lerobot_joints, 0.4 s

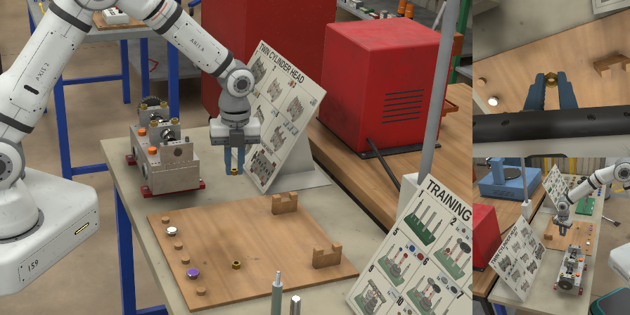R joints -48 29 105 0 46 -76, 407 386 111, 0 1 -100, 83 56 1, 16. Torso joints 491. Base. Camera 1042 -884 871, -40 80 -46, 89 46 2
{"j1.pos": -48.0, "j2.pos": 28.6, "j3.pos": 105.4, "j4.pos": 0.3, "j5.pos": 45.6, "j6.pos": -76.2, "grip.pos": 15, "t1.pos": 491.3, "forward.pos": 0.0, "left.pos": 0.0, "turn_left.pos": 0.0}

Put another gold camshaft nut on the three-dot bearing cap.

{"j1.pos": -53.4, "j2.pos": 21.0, "j3.pos": 111.8, "j4.pos": 0.5, "j5.pos": 46.9, "j6.pos": -114.7, "grip.pos": 0, "t1.pos": 491.3, "forward.pos": -0.1, "left.pos": 0.0, "turn_left.pos": 0.0}
